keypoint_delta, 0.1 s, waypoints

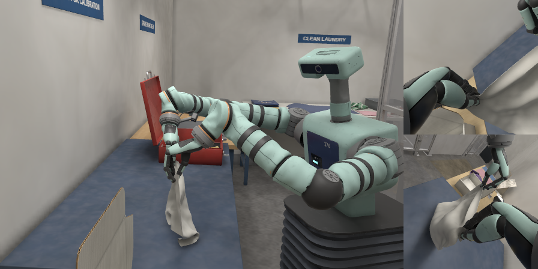R -80 339 1067, 0 100 0, -1 0 -100, 0, tips 13 34 105, 18 44 106, 4 43 107. L -60 325 896, -14 99 -2, 98 14 16, 0, tips 11 -34 105, 19 -39 104, 5 -41 106. Base. Camera 528, 1 23 97, 100 -4 0

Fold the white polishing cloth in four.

R499480509503500502501500502t501515495i499492497m499493497 L502480510500501500492499500t504481492i497510495m499509496 B500500500
